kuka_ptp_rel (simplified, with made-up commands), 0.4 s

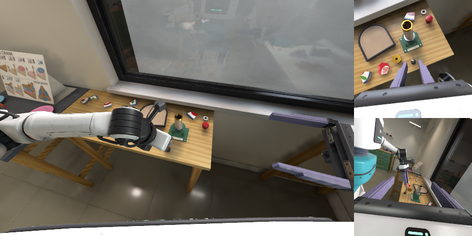R joints -24 31 48 123 -50 89 -71, 299 -263 1065, 34 94 -7, 93 -33 19, 128. L joints 73 34 -85 130 -126 85 65, 396 46 897, 36 -21 -91, -49 -87 0, 38. Torso joints 361. Base. Camera 148 -2 1327, 66 -2 -75, -2 -100 0

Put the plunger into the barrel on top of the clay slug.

R: PTP_REL {A1 0.03, A2 0.05, A3 0.01, A4 -0.01, A5 0.03, A6 -0.01, A7 0.05}
L: PTP_REL {A1 -1.26, A2 -0.62, A3 -3.17, A4 -2.78, A5 -3.21, A6 -3.22, A7 -0.34}
